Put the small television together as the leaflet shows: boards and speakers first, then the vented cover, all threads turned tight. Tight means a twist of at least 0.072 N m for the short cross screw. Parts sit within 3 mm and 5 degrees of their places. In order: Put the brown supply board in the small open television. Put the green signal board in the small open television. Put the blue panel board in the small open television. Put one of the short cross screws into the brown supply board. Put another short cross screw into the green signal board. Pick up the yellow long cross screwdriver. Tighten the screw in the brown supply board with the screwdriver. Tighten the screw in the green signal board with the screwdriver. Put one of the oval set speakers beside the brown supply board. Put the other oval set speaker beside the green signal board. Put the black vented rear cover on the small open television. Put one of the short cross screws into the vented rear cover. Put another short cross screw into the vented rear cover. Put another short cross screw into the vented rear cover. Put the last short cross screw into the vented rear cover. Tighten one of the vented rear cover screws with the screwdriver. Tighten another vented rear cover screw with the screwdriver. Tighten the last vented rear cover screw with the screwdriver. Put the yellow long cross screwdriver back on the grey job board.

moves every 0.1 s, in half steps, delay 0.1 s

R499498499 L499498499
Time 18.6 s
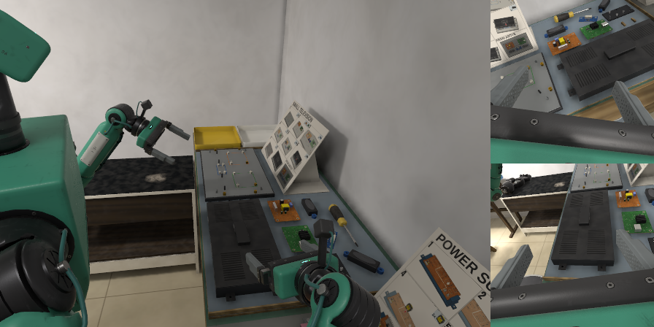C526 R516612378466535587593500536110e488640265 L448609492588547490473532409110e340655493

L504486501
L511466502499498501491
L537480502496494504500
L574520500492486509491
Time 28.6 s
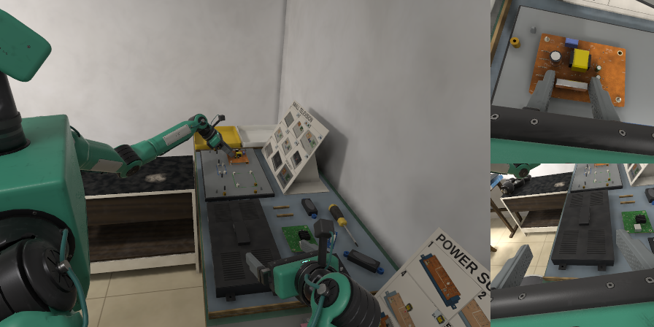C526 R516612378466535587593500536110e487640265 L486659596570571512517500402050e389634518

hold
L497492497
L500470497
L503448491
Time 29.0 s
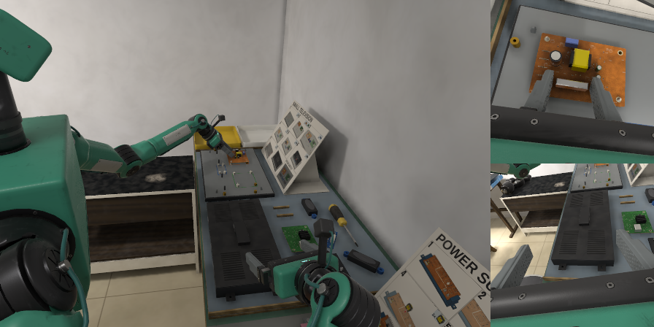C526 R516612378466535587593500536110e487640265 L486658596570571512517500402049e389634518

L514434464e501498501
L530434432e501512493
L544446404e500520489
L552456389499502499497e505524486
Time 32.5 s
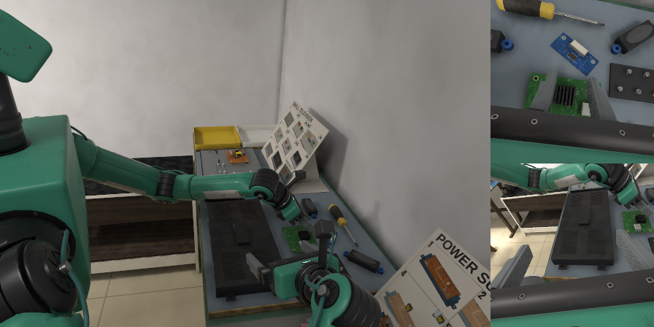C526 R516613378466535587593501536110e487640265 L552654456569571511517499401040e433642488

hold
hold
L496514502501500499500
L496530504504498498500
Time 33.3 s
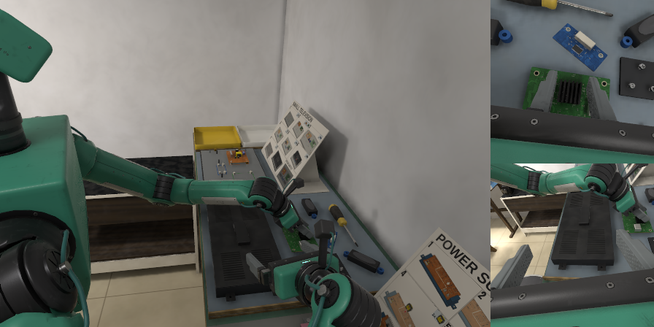C526 R516613378466535587593501536110e487640265 L551661457570571513517501402040e431645487

L497512500
hold
hold
L497498500500500500461
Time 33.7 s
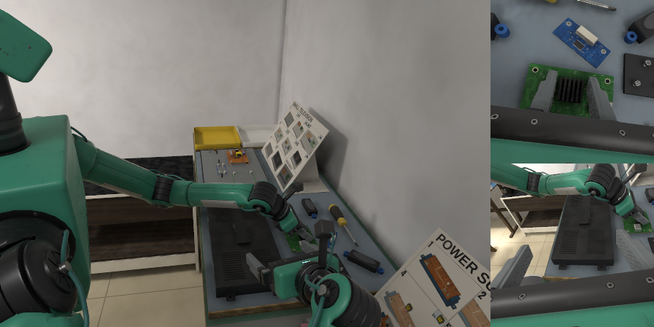C526 R516612378466535587593500536110e487640265 L551664457570571513518501402040e430646487

hold
hold
hold
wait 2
L499476501
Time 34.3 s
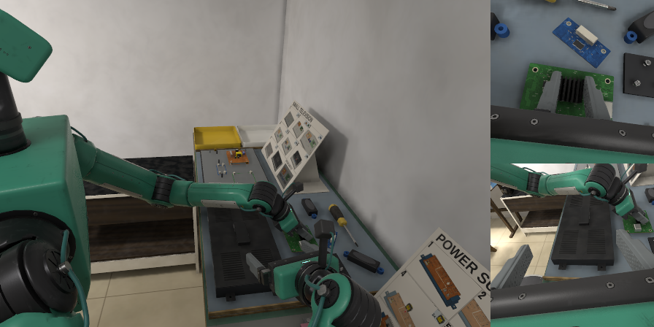C526 R516613378466535587593501536110e487640265 L551664457570571513518501402029e430646487

L497448503
L493418510
L487404523
L471424555
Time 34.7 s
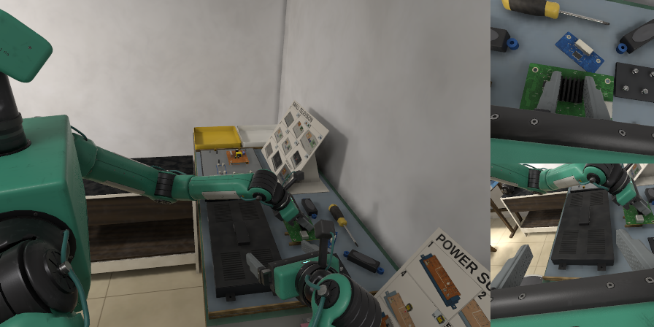C526 R516613378466535587593501536110e487640265 L551652459570570513518501402029e432643489

L453454591
L443484611
L442494615
L440498614
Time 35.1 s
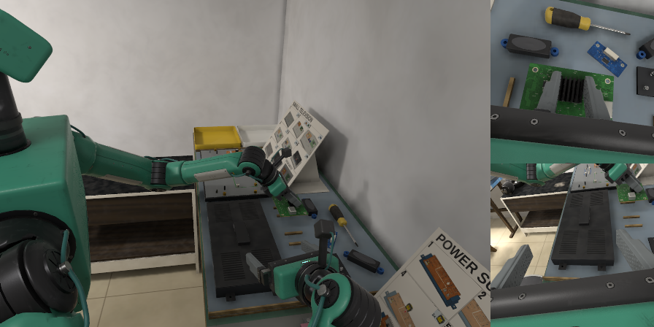C526 R516612378466535587593500536110e488640265 L541644477570571513517501402029e424638500

L440496614
L440498614
L442500615
L442498615
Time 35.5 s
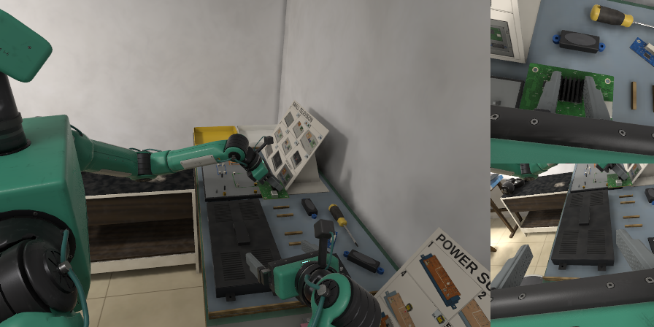C526 R516612378466535587593500536110e487640265 L529644500570571513517501401029e407635512

L440498614
L441498612
L441498612
L441496612499498499500
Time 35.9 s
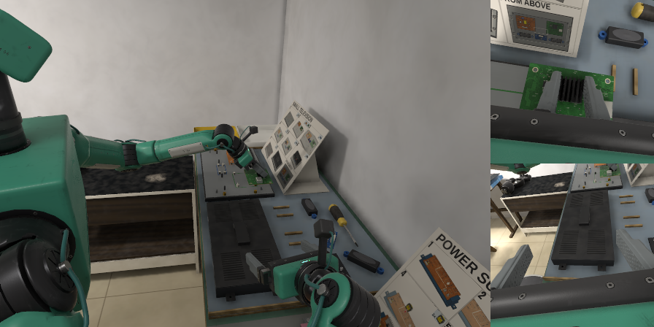C526 R516612378466535587593500536110e487640265 L517644524570571513517501401029e391630520

L444502604
L456522579
L471540552
L487546523
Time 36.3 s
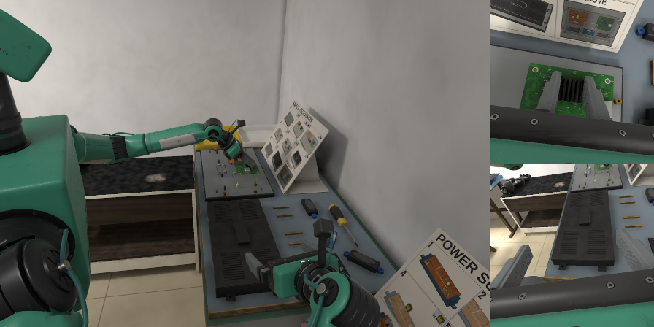C526 R516612378466535587593500536110e487640265 L508647543570570512518500402029e379625524

L495534506
L497518497
hold
L500498497
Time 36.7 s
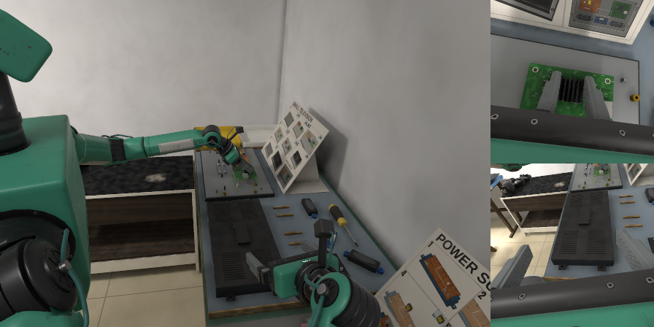C526 R516612378466535587593501536110e488640265 L507654545570570513518500402029e377627523

hold
L499500499
L497502497500502500500
L497506494
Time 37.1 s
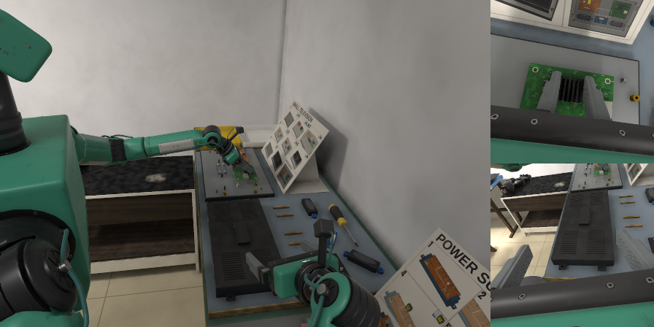C526 R516612378466535587593501536110e488640265 L507654545570570513518500402029e377627523

L498508493
L500508494
L500506497
L499506499
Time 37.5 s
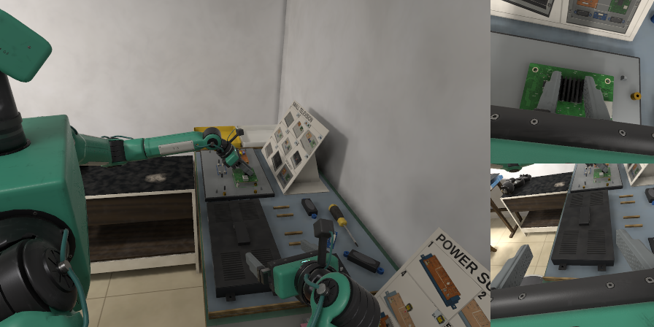C526 R516612378466535587593500536110e488640265 L507656545570571512517500401029e377628523

L497506497
L497506497
L499506499
L499506499
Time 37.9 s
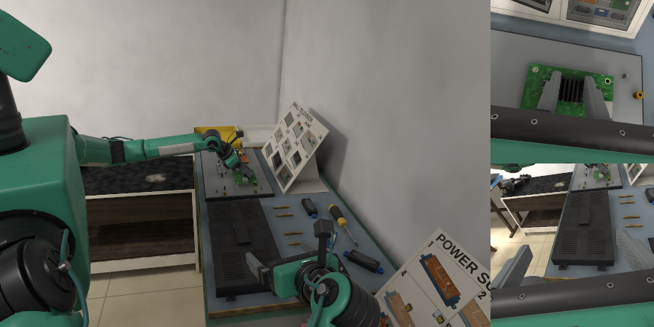C526 R516612378466535587593500536110e488640265 L507658544570570512517500401029e377628522

L499506499
L499504499
hold
hold
hold
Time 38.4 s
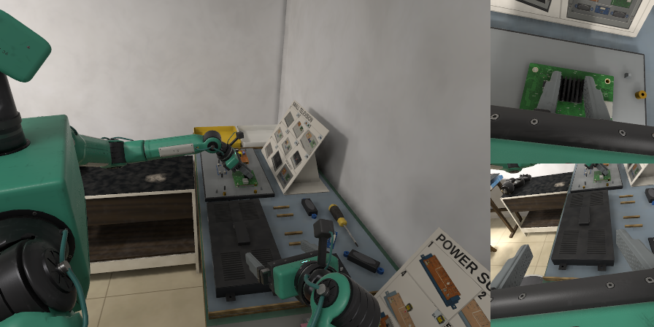C526 R516612378466535587593500536110e488640265 L507659544570570512517501401029e377629522

L499500499500500500510
L499500499500500500509
hold
L499496499499500499500
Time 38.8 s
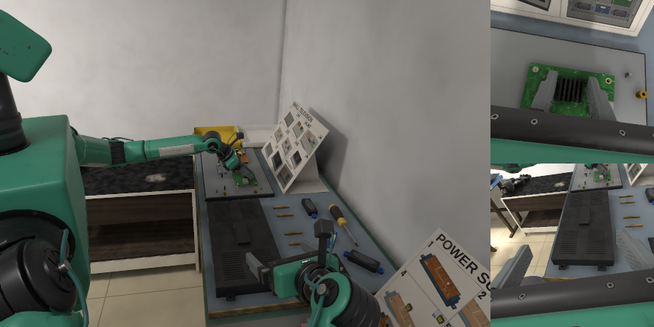C526 R516613378466535587593501536110e488640265 L507659544570571513517501401038e377629522

L499492499
L497474500
L501452496500502500500
L519442471500506500500
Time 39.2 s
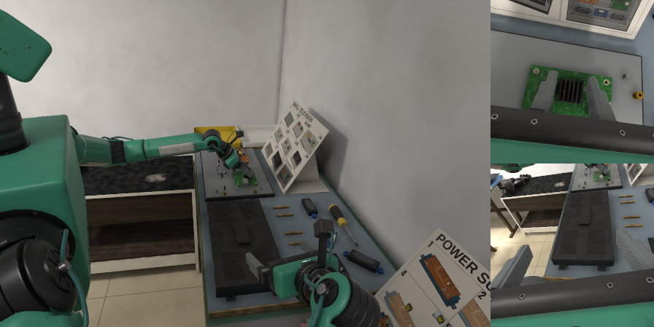C526 R516612378466535587593500536110e488640265 L507656544570570512517500401038e377628522

L542448441500510500500
L564468414500514500500
L575486400500518500503
L577498394500520500500
